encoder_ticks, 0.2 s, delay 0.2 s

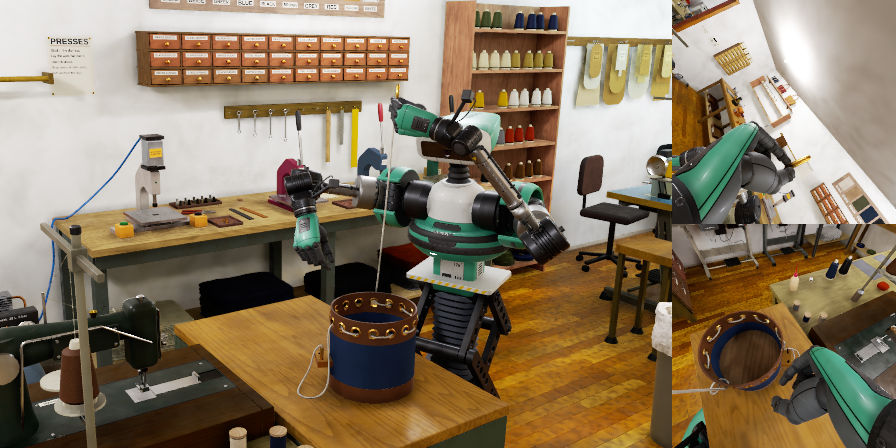R joints 106 46 -88 83 110 -77 30, 527 -134 1140, -43 30 -85, 89 32 -34, 8, tips 15 30 125, 15 63 126, 7 43 74, -10 40 66, -21 39 60. L joints 91 30 -39 91 135 -41 65, 401 -19 1556, -59 -76 27, -81 58 -11, 0, tips 15 -37 125, 16 -56 126, 7 -45 63, -10 -43 56, -22 -41 51. Torso joints 298. Base. Camera 2010 835 1708, -81 -52 -25, -54 84 2
3258,2572,1044,2991,3305,1172,2391,8,15,30,125,15,63,126,7,43,74,-10,40,66,-21,39,60,3084,2391,1608,3088,3581,1579,2788,0,15,-37,125,16,-56,126,7,-45,63,-10,-43,56,-22,-41,51,298,0,0,2048

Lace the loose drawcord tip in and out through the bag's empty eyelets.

3258,2573,1044,2992,3305,1172,2392,8,15,30,125,15,63,126,7,43,74,-10,40,65,-21,39,60,3238,2540,1435,3218,3385,1814,3074,0,18,-49,121,18,-43,122,7,-45,63,-10,-42,56,-21,-41,52,298,0,0,2048
